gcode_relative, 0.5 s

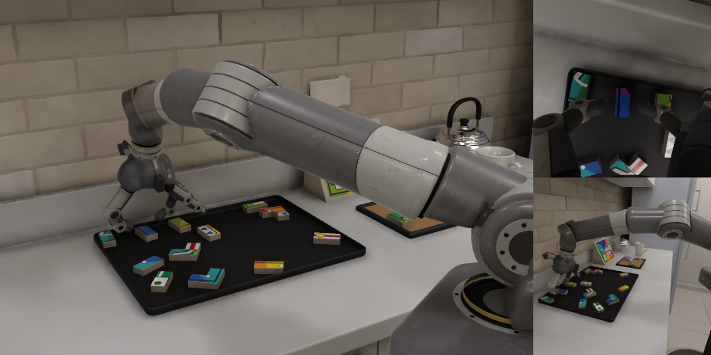R 841 -108 36, 25 -11 -96, -29 -96 3, 52, tips 0 -39 160, 30 124 157, 0 36 163, -30 125 157. Base. Camera -93 733 562, 55 -76 -33, -81 -58 -1

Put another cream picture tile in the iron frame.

G91 G1 X-1.8 Y-1.9 Z-7.8 A0.0 B0.0 C0.0 S28.4
M100 (thumb) 0.0 12.1 -1.9
M100 (middle) 0.0 -11.8 -3.0
